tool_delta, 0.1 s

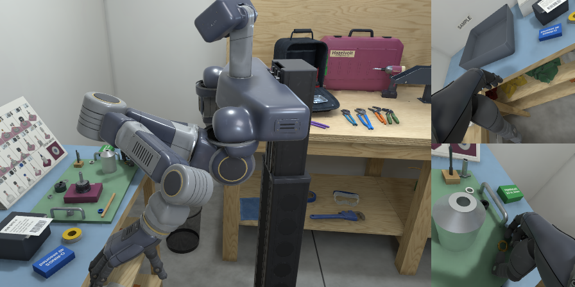R -365 692 1287, -15 98 -11, -57 0 82, 17, tips 17 25 106, 17 69 107, 6 43 74, -10 40 67, -22 39 60. L -160 516 505, 0 100 0, 100 0 9, 96, tips 15 12 123, 21 -106 124, 4 -106 125, -13 -107 122, -28 -104 102. Base. Camera 699, 0 42 91, 100 -1 0

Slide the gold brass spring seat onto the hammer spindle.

R499500502500500500499t500503501i500497501m500500500r500500500l500500500 L500500500
